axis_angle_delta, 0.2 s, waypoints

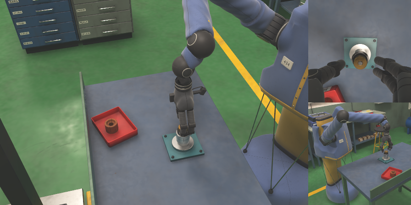R 792 -33 992, -1 0 -100, 40 91 0, 70, tips 0 -47 176, 15 45 178, -15 45 178. Base. Camera 1359 667 1886, -40 -64 -66, -82 57 -5

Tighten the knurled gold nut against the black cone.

position: -0.7 -0.1 2.8; rotation: 0.27 -0.96 0.00 4.5; gripper: 7.0; thumb: 0.0 0.0 0.0; index: 0.0 0.0 0.0; middle: 0.0 0.0 0.0
